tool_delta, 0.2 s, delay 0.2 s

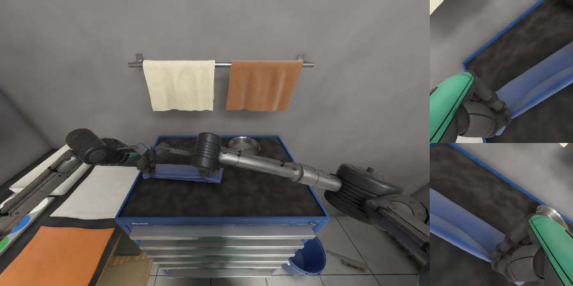R -40 383 326, -9 100 1, 8 0 100, 0, tips 15 40 125, 21 52 126, 4 51 125, -12 47 122, -28 49 109. L -221 381 334, 9 100 -1, -10 0 -100, 0, tips 15 -42 125, 19 -51 126, 3 -53 126, -13 -47 122, -28 -49 109. Base. Head 0 36. Camera 580, 0 61 79, 100 0 0

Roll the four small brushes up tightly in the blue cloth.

R500490497500500500500t503526489i499486494m500494497r500501500l500500500 L499510496500500500500t502477490i500514494m502508496r500499500l500500500 B500500500 E499500
